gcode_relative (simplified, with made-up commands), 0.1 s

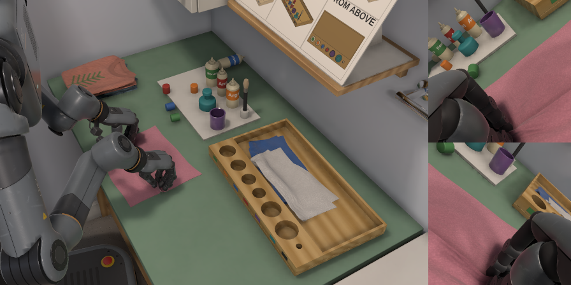R 348 -43 16, 3 2 -100, 95 32 3, 0, tips 16 33 123, 23 46 123, 6 46 123, -13 49 121. L 293 128 17, 3 2 -100, -95 -32 -4, 0, tips 16 -37 123, 24 -49 124, 6 -49 124, -13 -50 121. Camera 261 -930 991, 19 70 -69, 96 -27 -1

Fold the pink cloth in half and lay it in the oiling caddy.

T1 G91 G1 X-0.4 Y-0.1 Z0.2 A0.1 B-0.4 C0.0 S32.1
T1 M100 (thumb) -1.0 -14.5 1.0
T1 M100 (index) 1.1 10.2 -0.7
T1 M100 (middle) 0.0 10.2 -0.9
T1 M100 (ring) -0.2 10.7 -0.9
T2 G91 G1 X-0.5 Y-1.0 Z0.0 A0.1 B-0.5 C0.0 S32.2
T2 M100 (thumb) -0.9 13.8 0.9
T2 M100 (index) 1.1 -10.8 -0.7
T2 M100 (middle) 0.0 -11.6 -0.1
T2 M100 (ring) -0.2 -1.9 -1.3
